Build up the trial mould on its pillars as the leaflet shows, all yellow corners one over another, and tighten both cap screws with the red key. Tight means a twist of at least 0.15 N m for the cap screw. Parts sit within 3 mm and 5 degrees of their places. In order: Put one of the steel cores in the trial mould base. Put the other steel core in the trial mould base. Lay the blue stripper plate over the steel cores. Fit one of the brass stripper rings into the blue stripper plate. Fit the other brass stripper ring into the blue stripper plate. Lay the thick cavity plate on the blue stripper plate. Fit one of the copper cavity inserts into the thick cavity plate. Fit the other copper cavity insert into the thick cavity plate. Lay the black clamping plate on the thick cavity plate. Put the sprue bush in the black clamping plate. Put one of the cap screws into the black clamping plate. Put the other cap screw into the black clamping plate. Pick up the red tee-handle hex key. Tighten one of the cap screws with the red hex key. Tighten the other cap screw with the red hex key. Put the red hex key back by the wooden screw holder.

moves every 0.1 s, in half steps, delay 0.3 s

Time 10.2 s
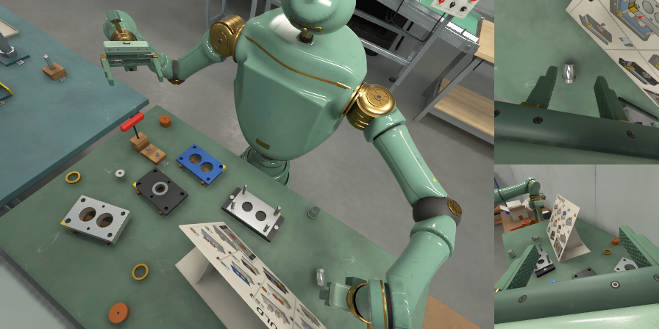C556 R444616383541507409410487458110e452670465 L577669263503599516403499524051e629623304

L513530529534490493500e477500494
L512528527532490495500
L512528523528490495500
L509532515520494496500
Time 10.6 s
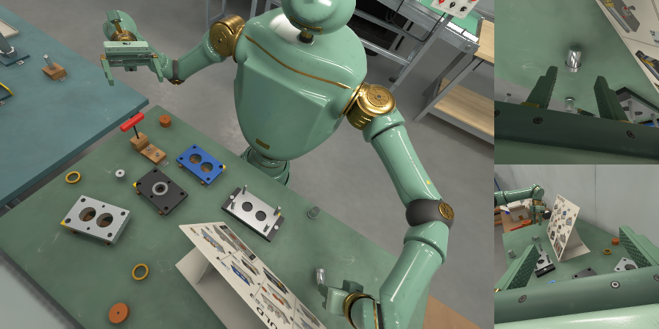C556 R444616383541507409410487458110e452670465 L579676269506591540401499516051e624625302

L505532508510498499500
L502522504504500500500
hold
hold
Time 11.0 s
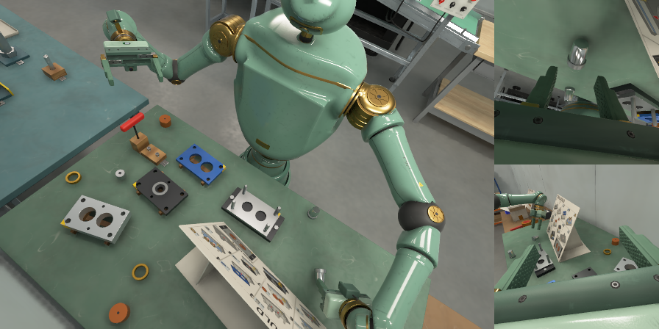C556 R444616383541507409410487458110e452670465 L581682273506583556401500511051e620626301

hold
hold
L501514506500498500500
L499528514
L502542520498498500500
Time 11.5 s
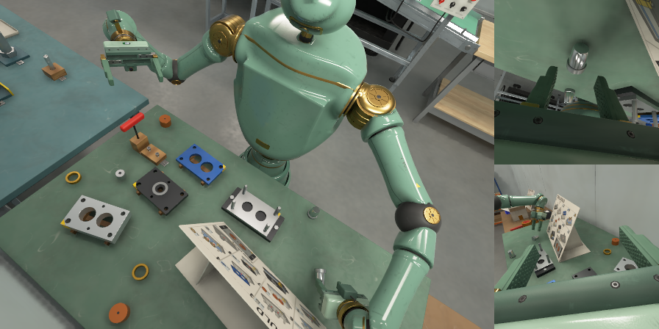C556 R444616383541507409410487458110e452670465 L582684273506582557401500511051e619627301

L502546524
L502540520
L501530514
L501520510
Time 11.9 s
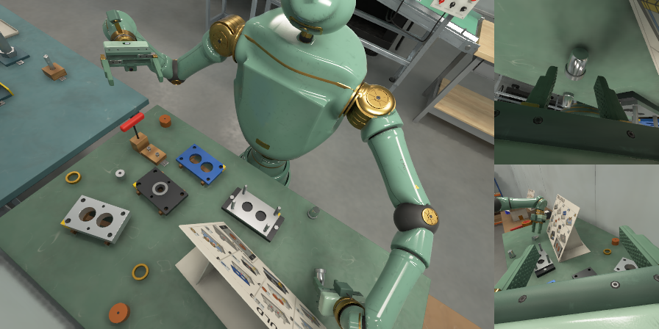C556 R444616383541507409410487458110e452670465 L581690276505582556400500510051e620631303

L501514508
L502508504
hold
L500500500
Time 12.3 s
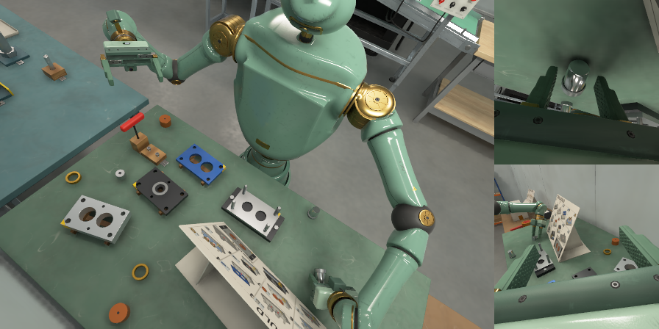C556 R444616383541507409410487458110e452670465 L582697279505583556400500509051e622635304

hold
L500498502500500500460
L500498502500500500460
L500498500500500500460
L500500500500500500471
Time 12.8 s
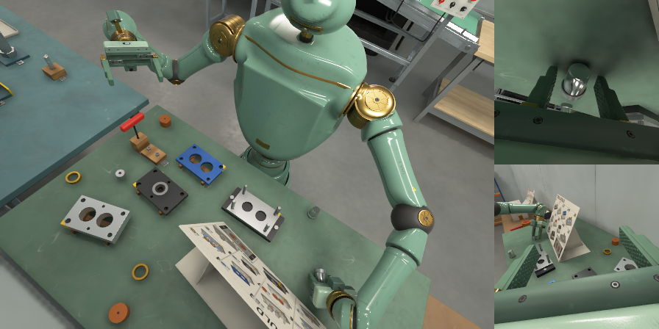C556 R444616383541507409410487458110e452670465 L582698279505583556400500509051e622636304

L500496500
L500480500
L500460500
L500438502
L500426502
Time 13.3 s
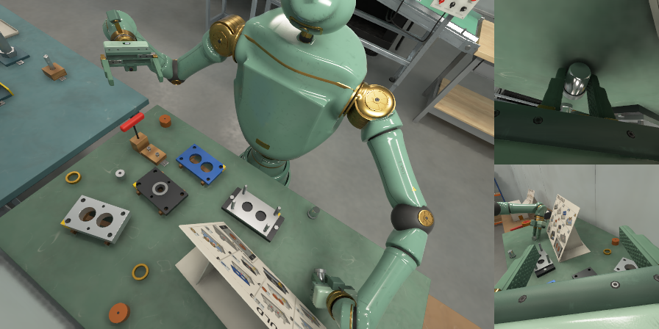C556 R444616383541507409410487458110e452670465 L582698279505583556400500509029e622635304

L500434500
L500452500
L502474502
L500490502
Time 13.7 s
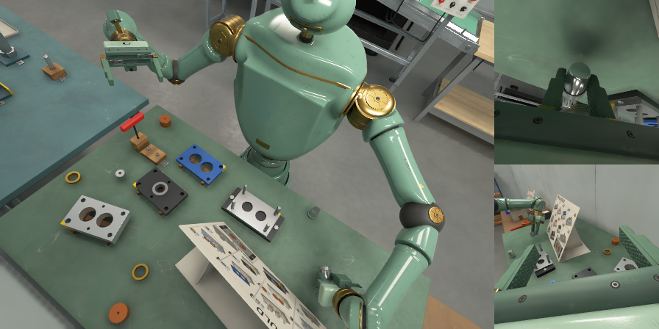C556 R444616383541507409410487458110e452670465 L582686279505583555400500509029e625630304

hold
hold
B499498503
B495491512
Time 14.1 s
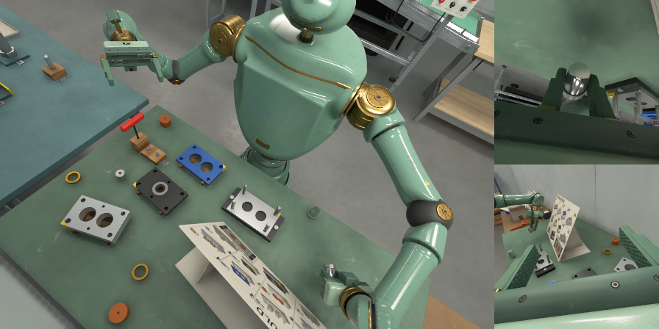C556 R444616383541507409410487458110e452670465 L582680279505583556400500509029e626626303

B490481525
B485472537
B482466546
B481462550
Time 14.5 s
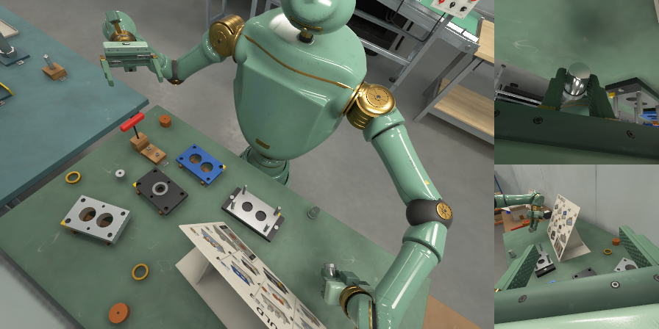C556 R444616382543508410411487457110e451670465 L583681281504583556400500508029e627627306

B481461551
B482465547
B485471540
L502498500502500500500 B489479529
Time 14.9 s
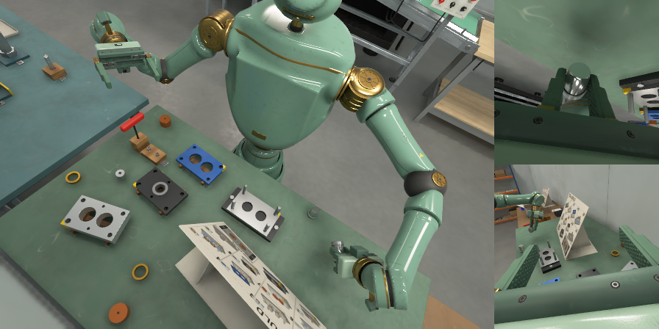C556 R443616382552507415416487448110e439670464 L592680296498583556400500497029e634627328

L502500498 B494489515
hold
hold
hold
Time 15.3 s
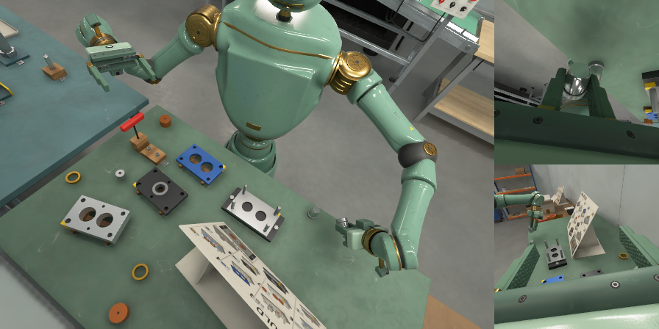C556 R441616381562507422423487437110e428670461 L600680314491583555401500485029e637627349

hold
hold
hold
L494488501492508501500
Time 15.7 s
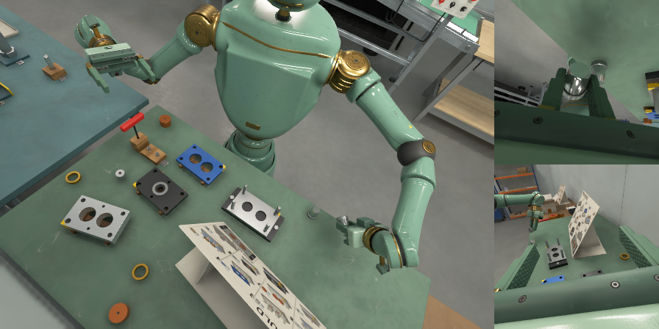C556 R441616380564507423424487436110e427670461 L601681316490582556401500483029e637626350

L484476501482516502500
L474460502470524505500
L468452503464530505500
L464446501460534506500
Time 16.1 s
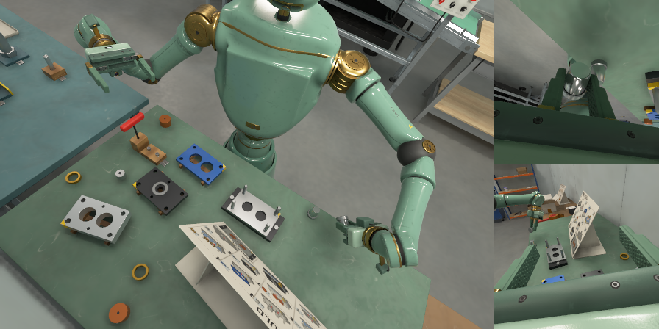C556 R441616380563507423424487436110e427670461 L601680316491583556401500484029e638626350

L462446499460536506500
L458448500461536508500
L454450502461536510500
L450456503461534512500
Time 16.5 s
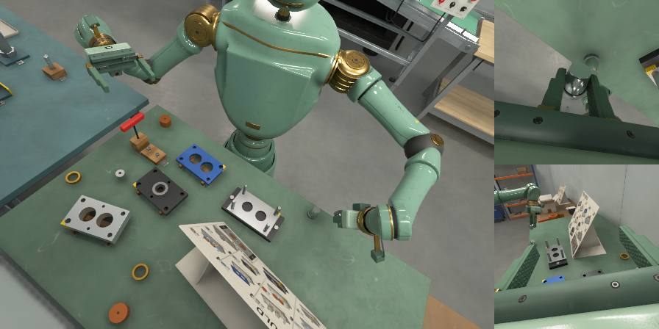C556 R441616380563507423424487436110e428670461 L594671316498594533400496507029e642623353

L446464503461534514500
L438472506461536518500
L434478508464536519500
L430488508464536523500
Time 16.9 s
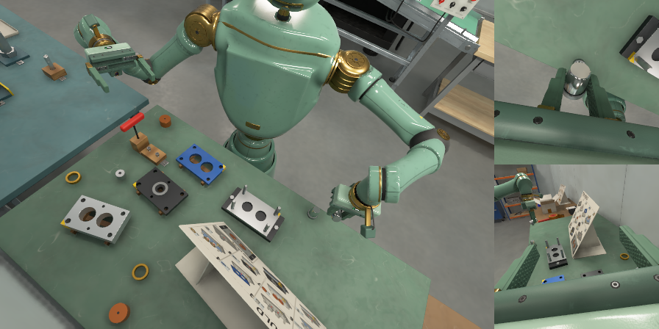C556 R441616380563507423424487436110e428670461 L585661316497600504406496534029e645620354

L428498508466536527500
L429506510468538529500
L431514512471538531500
L435522514473536535500
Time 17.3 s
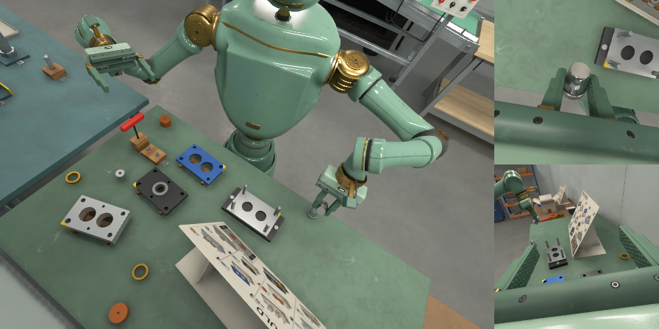C556 R441616380563507423424487436110e427670461 L571656317482596479419497558029e646623356

L437528514475536536500
L441534513477536538500
L443540515480536540500
L447544515482536540500
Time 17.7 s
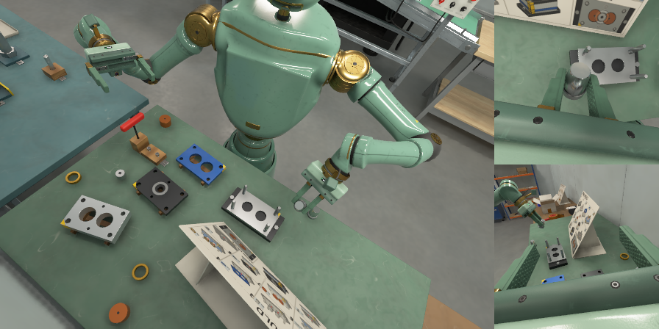C556 R441616380563507423424487436110e427670461 L556659319455583467438497578029e648630360

L451546514483536538500
L457554514483532536500
L467558511485526530500
L482556506491514517500
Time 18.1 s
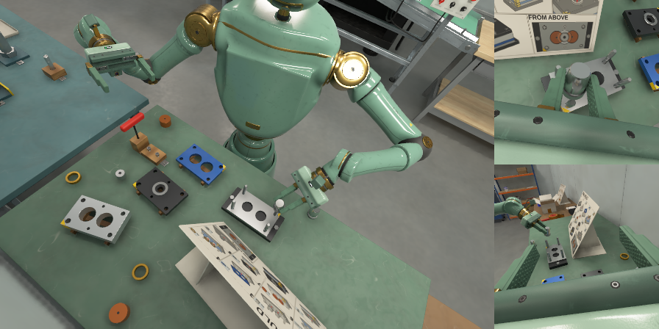C556 R441616380563507423424487436110e427670461 L544667322426562472462496592029e651639366

L496548500497504506500
L502528500
hold
hold
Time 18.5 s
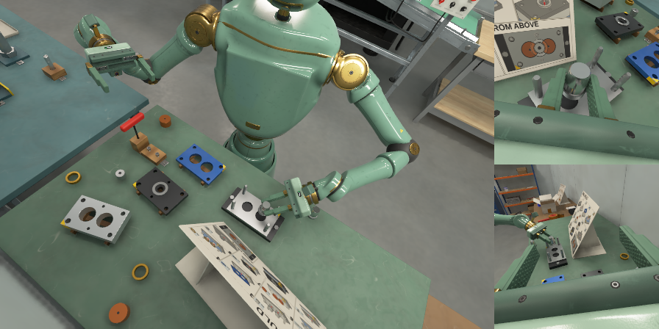C556 R441616380563507423424487436110e427670461 L536679324411543483481500598029e648648369

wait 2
L500500500
L500502500502500498500
L500504500
L500506500500500498500
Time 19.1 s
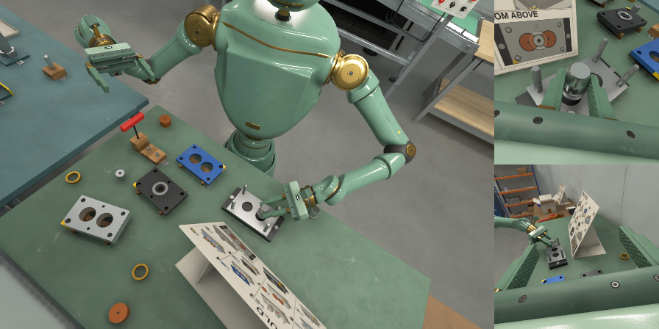C556 R441616380563507423424487436110e428670461 L536682324411542483481500598029e648649369

L500508502
L500508502
L500508502
L500510500
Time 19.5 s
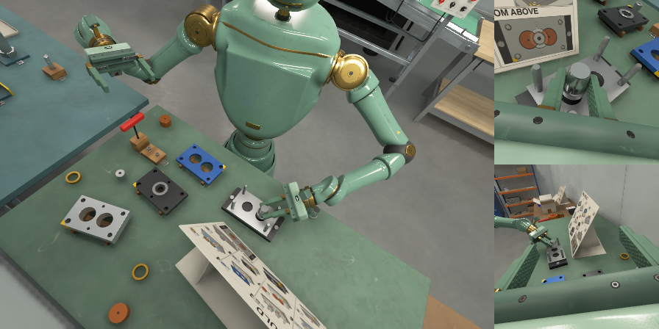C556 R441616380563507423424487436110e428670461 L536683324412544483481500598029e647650369

L500510500
L502508502
L502508502
L500508500
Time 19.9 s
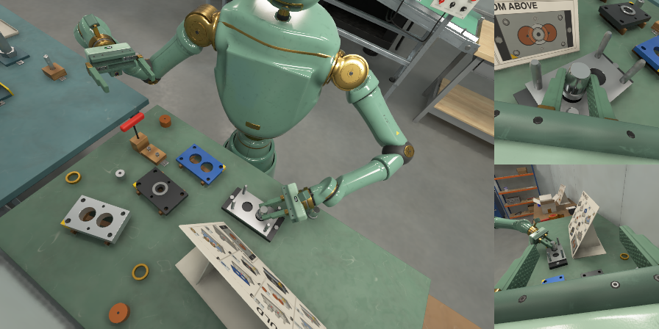C556 R441616380563507423424487436110e428670461 L536686324412544483481500598029e647651369

L500508500
L500508502
L500508502
L500510502
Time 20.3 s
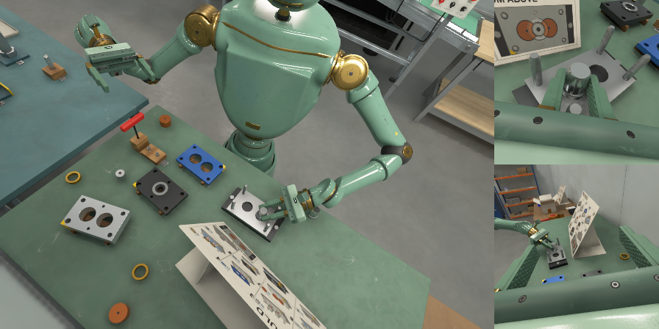C556 R441616380563507423424487436110e428670461 L536688324412544483481500598029e647652370

L500510500
L500508500
hold
hold
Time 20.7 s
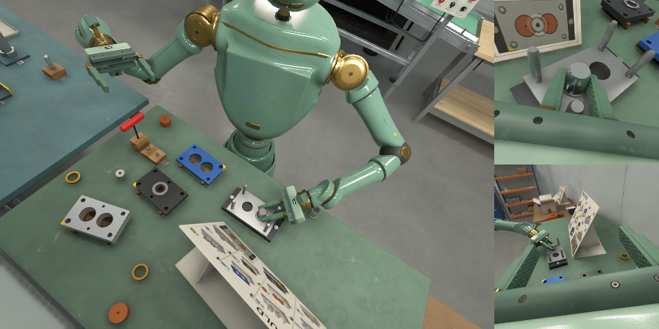C556 R441616380563507423424487436110e428670461 L536690324412544483481500598029e646653370

L500500500500500500500
hold
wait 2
L500498500
hold
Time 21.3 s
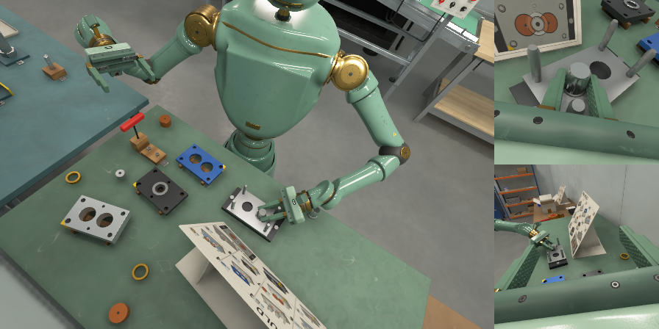C556 R441616380563507423424487436110e428670461 L536690324411543483481500598029e646653370

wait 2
L500498500500500500510
L500500500500500500508
L500500502
L500490502
L502472502
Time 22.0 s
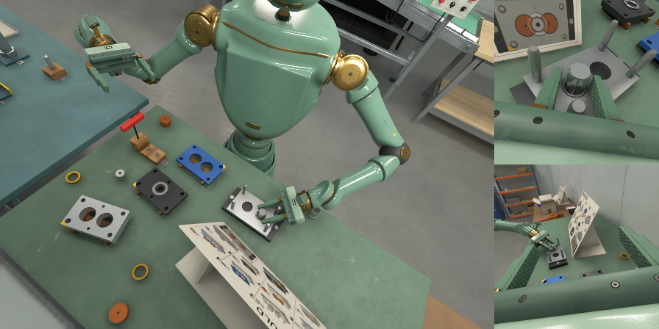C556 R441616380563507423424487436110e427670461 L536690324412543483481500598038e646653370

L506450501502498496500
L512432503501496492509
L528442503503492486500
L547470506506488477509
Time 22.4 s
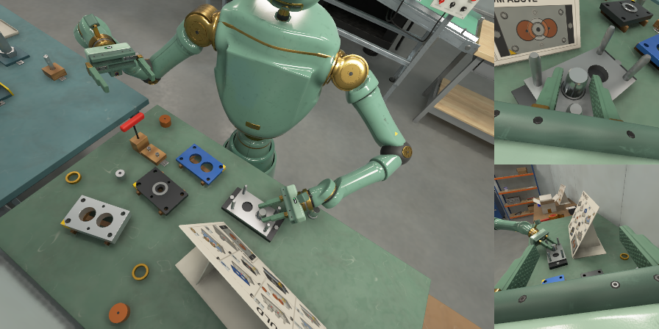C556 R441616380563507423424487436110e427670461 L536687324412544483481500598037e647652370

L561494507509484471500
L563504508511482469500
L565504508511482469500
L565504508511482471500
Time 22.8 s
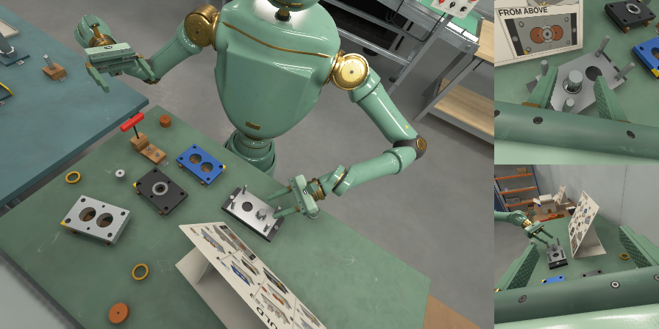C556 R441616380563507423424487436110e428670461 L542677325418553479475500597050e652642369

L565504508511482471500
L565504510513482469500
L565504510515484470500
L565504512515484470500
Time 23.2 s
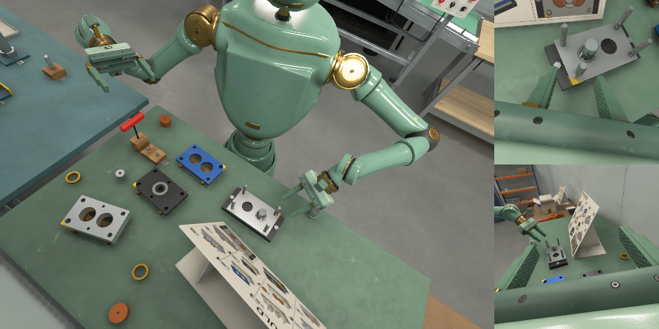C556 R441616380563507423424487436110e428670461 L557678327437573474460499592050e657634372

L565504512515484470500
L565504512517482470500
L563502512520482472500
L561502513518484474500
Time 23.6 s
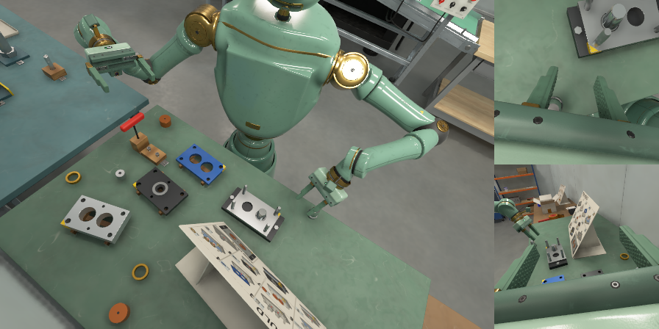C556 R441616380563507423424487436110e428670461 L571679329457587475449499586050e660628373

L547512510514488481500
L529524507509494487500
L512524505505498493500
L504512502
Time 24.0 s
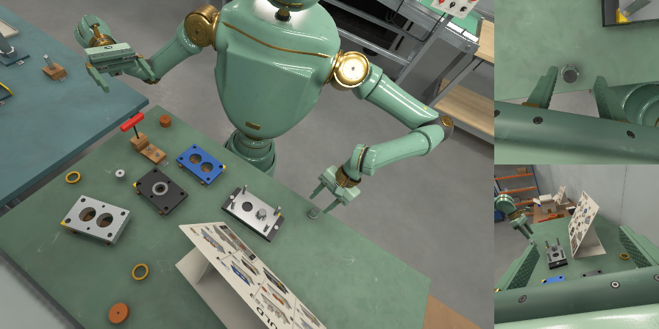C556 R441616380563507423424487436110e428670461 L584679331476595482438500579050e661625374

hold
hold
L496520498
L492542497498500502500
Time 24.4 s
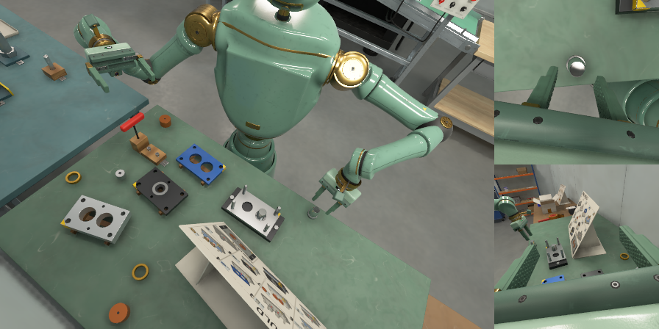C556 R441616380563507423424487436110e428670461 L587683331481597484437500577050e661625374

L491552495
L493546495
L496536496
L498524498
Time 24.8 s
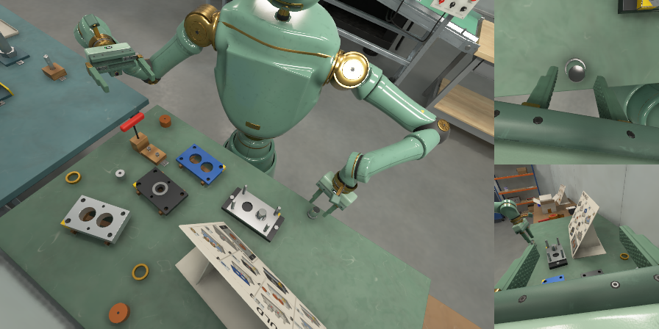C556 R441616380563507423424487436110e427670461 L586689331480597484437500577050e660627374

L498512500
hold
hold
hold
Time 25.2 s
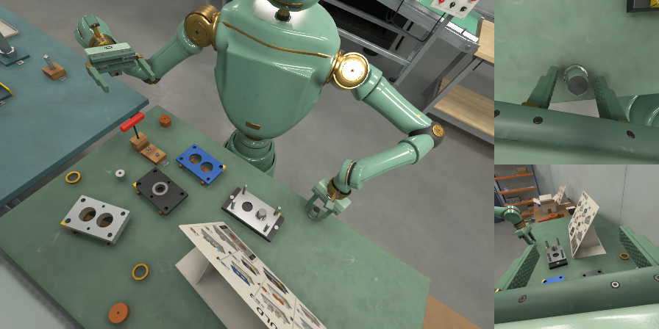C556 R441616380563507423424487436110e427670461 L585696330480597484437500577050e659631373

hold
L500498500500500500460
L500498500500500500460
L500500500500500500460
L500500500500500500490
L500496500500500500490
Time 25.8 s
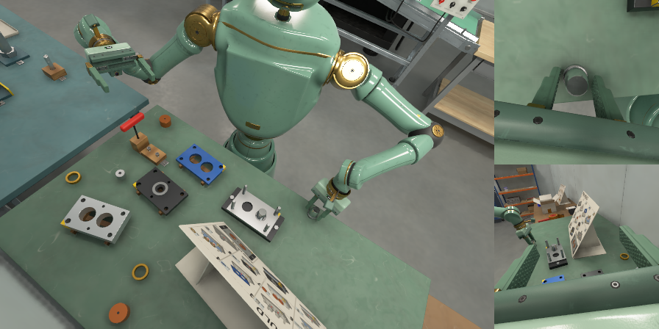C556 R441616380563507423424487436110e428670461 L585696330480597484437500577029e659631373

L500478500500500500490
L496456504
L474444520498504500500
L447448539500510500500
L424464549500514500500
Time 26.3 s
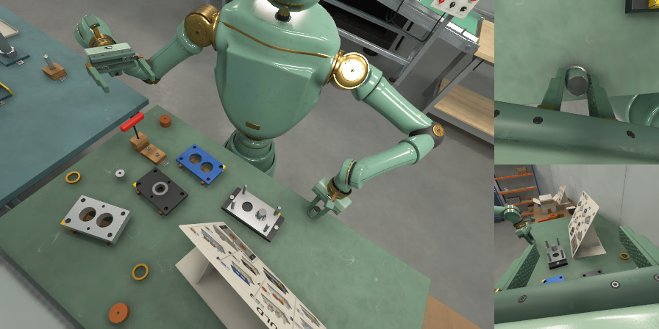C556 R441616380563507423424487436110e428670461 L585695330480597484437500577029e659631373

L410478550500514500500e445532445
L399484541500514500500e426538434
L394482528500516502500
L390484510500516502500
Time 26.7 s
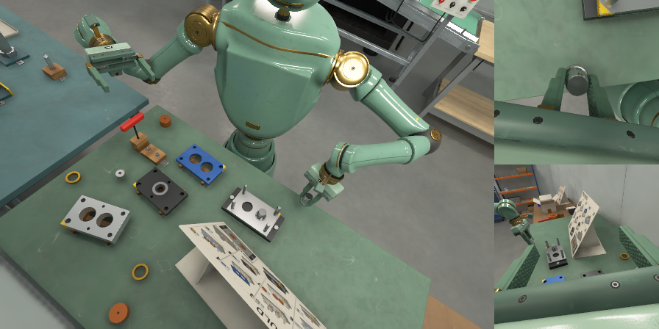C556 R441616380563507423424487436110e428670461 L575685337479597485441500581029e655632368

L389484494500516502500
L393484476500516500500
L398484461500516500500
L409494452500514502500
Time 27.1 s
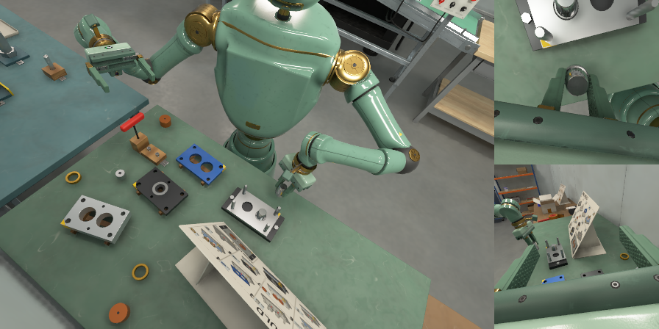C556 R441616380563507423424487436110e428670461 L550682343477597487452500588029e637640354

L425508453498512502500
L455524468498508502500
L483534488
L502526498
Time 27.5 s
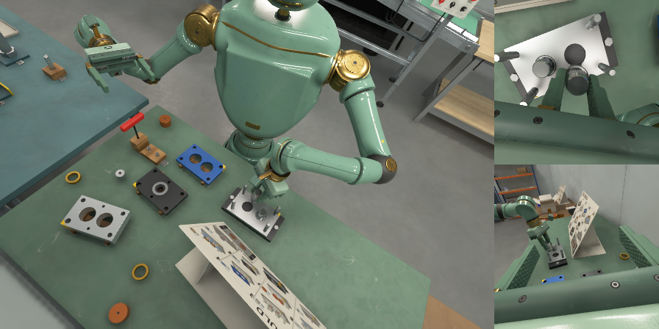C556 R441616380563507423424487436110e428670461 L530680335477597491462499592029e616640344

hold
hold
hold
L500498502
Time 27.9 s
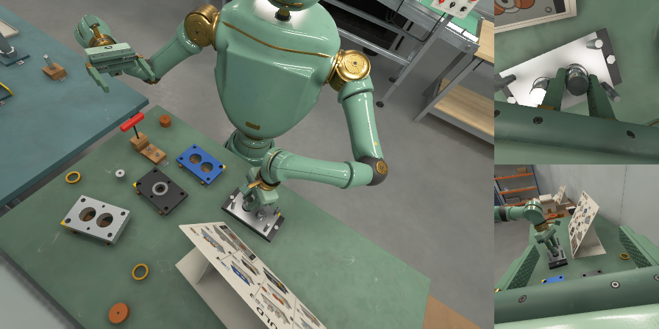C556 R441616380563507423424487436110e428670461 L526686332476597491464500593029e610643344

L500502502
L500506502
L500508502
L500508502
L500508502
